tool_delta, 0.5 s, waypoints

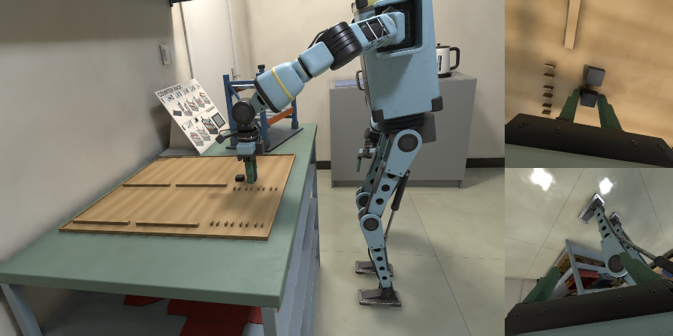R 570 758 1772, -28 83 -47, 61 -22 -76, 110. L -42 402 975, 0 100 0, 23 0 97, 34. Base. Camera 1271, -4 36 93, 99 10 0

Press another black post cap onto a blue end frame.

L500501494500500500466 B500500500
